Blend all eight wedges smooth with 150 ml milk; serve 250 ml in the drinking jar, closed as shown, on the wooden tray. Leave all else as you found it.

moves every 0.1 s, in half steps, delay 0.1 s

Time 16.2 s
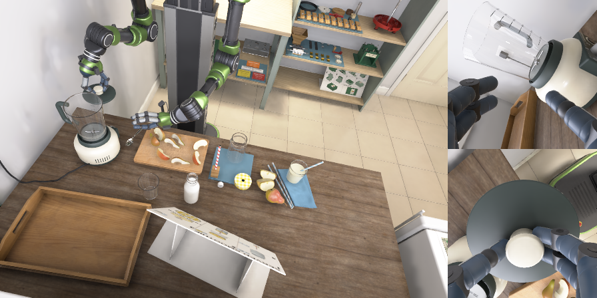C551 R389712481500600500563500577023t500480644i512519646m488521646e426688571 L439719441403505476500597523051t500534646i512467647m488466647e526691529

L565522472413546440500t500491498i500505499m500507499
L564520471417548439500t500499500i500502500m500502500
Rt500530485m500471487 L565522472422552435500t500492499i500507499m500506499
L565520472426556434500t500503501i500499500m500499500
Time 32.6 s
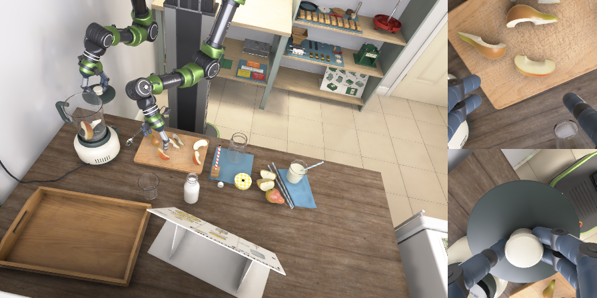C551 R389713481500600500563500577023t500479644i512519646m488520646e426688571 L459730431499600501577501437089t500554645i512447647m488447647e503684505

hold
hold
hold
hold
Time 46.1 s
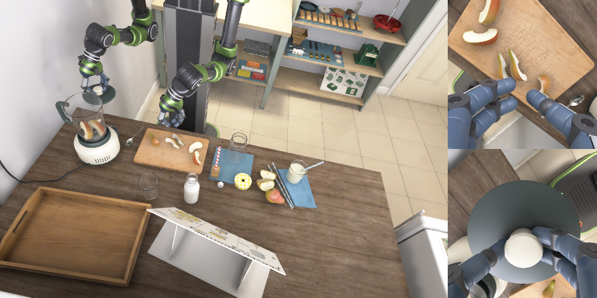C551 R389713481500600500563500577023t500479644i512518646m488520645e426688571 L472714442498600504412500453007t500511645i512485646m488489646e523690521

Lt500495500i500504500m500504500
L503500503t500503500i500500501m500496500
L516512503500496500500t500515500i500491500m500487500
L535526503499490498500t500523500i500482500m500479500
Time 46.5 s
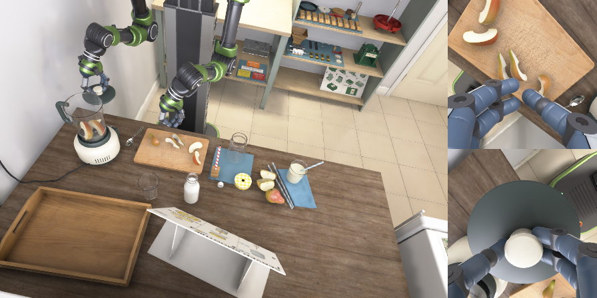C551 R389713481500600500563500577023t500479644i512518646m488520645e426688571 L472714442498600504412500452010t500513645i512486647m488487646e523690522

L563550505497482499500t500526500i500476500m500474500
L587572507497476497500t500527500i500473500m500473500
L602584511497472497500t500527500i500473500m500473500
L607586511495470497500
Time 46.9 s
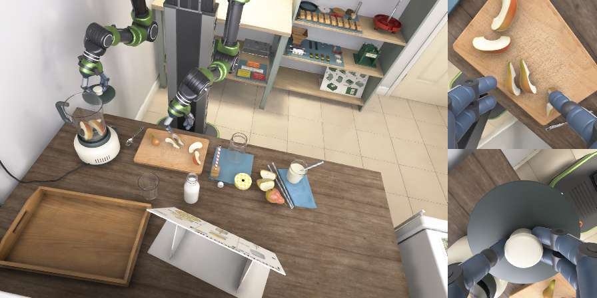C551 R389713481500600500563500577023t500479644i512518646m488520645e426688571 L481722443498600503417500445065t500542646i512460647m488460647e526690527

L592574512495472497500
L573558510495478497500
L547536508497486497500
L525518505m500499500
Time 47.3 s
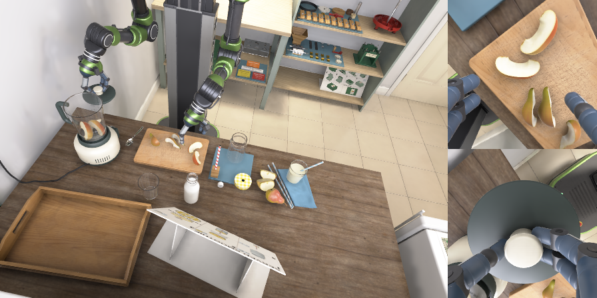C551 R389713481500600500563500577023t500479644i512518646m488520645e426688571 L495733444499600501425500433093t500556646i512446647m488446647e529690538

hold
hold
hold
hold
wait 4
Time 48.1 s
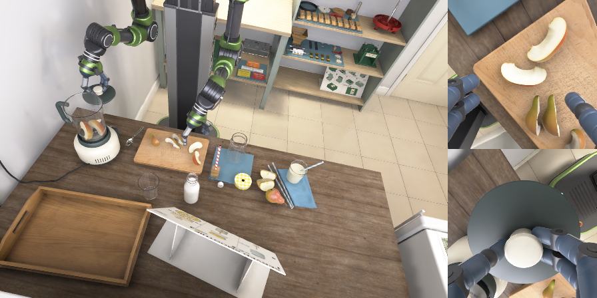C551 R389713481500600500563500577023t500479644i512518646m488520645e426688571 L497735444500600500427500432093t500556646i512446647m488445647e529690540

hold
L502518499
L504540499t500497500i500503500m500504500
Rm500472487 L504560499t500496500i500504500
L503568501t500496500i500504500m500505500
L503566501t500496500i500504500m500505500
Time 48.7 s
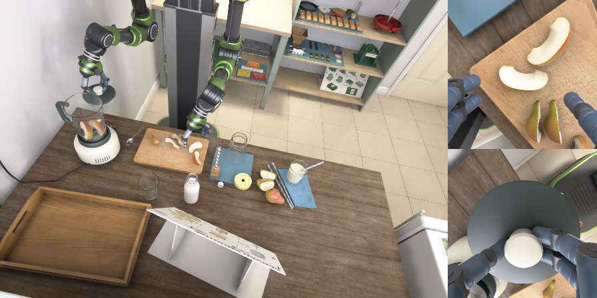C551 R389713481500600500563500577023t500479644i512518646m488520645e426688571 L497740444500600500427500432089t500554646i512448647m488448647e529690540

L501556502t500496500i500504500m500505500
L501538502t500496500i500504500m500505500
Lt500496500i500504500m500505500
Lt500496500i500504500m500505500
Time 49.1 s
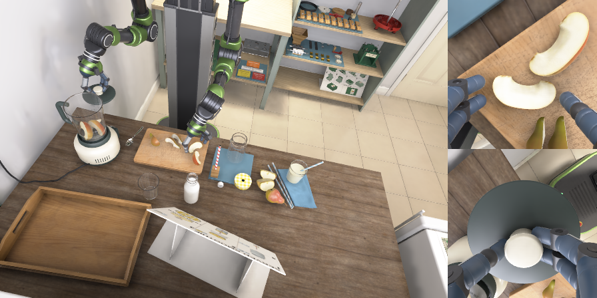C551 R389713481500600500563500577023t500479644i512518646m488520645e426688571 L498749444500600500427500432078t500549646i512453647m488454647e529690540

Lt500496500i500505500m500505500
Lt500496500i500505500m500505500
Lt500495500i500505500m500505500
Lt500495500i500505500m500505500
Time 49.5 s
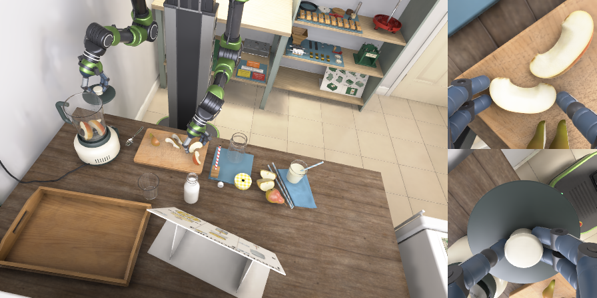C551 R389713481500600500563500577023t500479644i512518646m488520645e426688571 L498750444500600500427500432069t500545646i512457647m488459647e529690540

Lt500501500i500500499m500505500
Lm500505500
Lt500496500i500503500m500502500
Lt500489499i500507500m500504499
Lt500484498i500510500m500508499
Li500510499m500509498
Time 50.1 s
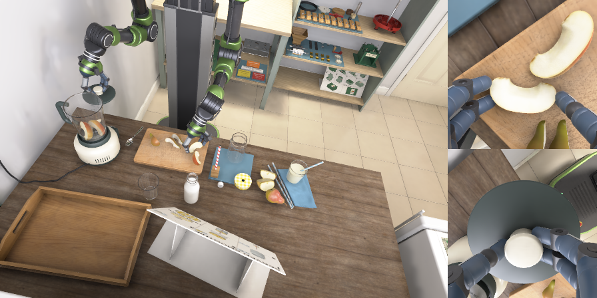C551 R389713481500600500563500577023t500479644i512518646m488520645e426688571 L498750444500600500427500432064t500542646i512459646m488463647e529690540

Lt500486498i500512499m500511498
L501496502m500512498
L501476502i500513498
L498450501
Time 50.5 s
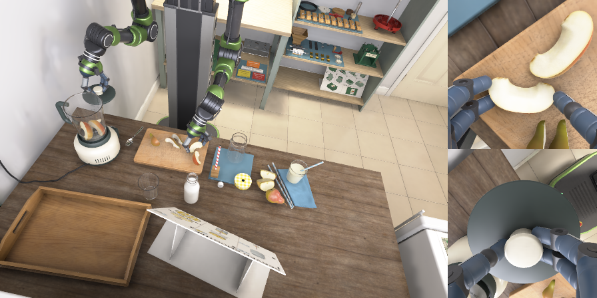C551 R389713481500600500563500577023t500479644i512518646m488520645e426688571 L498750444500600500427500432062t500541645i512459647m488464647e529690540

L480420496500504500500t500486498i500510499m500513498
L456396493501508502500
L422380488503514503500
L396376484503520503500
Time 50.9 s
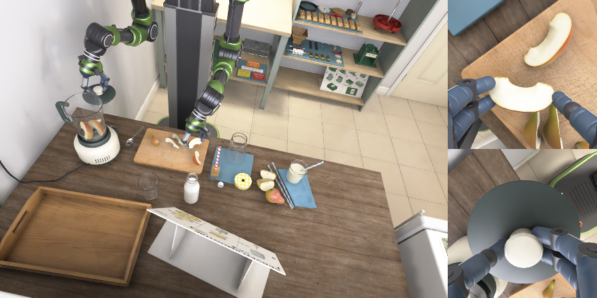C551 R389713481500600500563500577023t500479644i512518646m488520645e426688571 L494738443499600500425500434059t500540645i512463646m488464647e529690537

L374378481505522503500
L361382480505524503500
L355386482505522503500
L353388483503520503500
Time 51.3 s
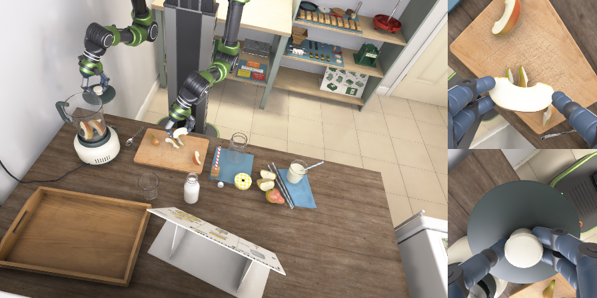C551 R389713481500600500563500577023t500479644i512518646m488520645e426688571 L478721440499600502419500442059t500540645i512463646m488464647e525690526

L351392484503520501500
L350392484503518501500
L348394487502516499500
L347394489500514500500
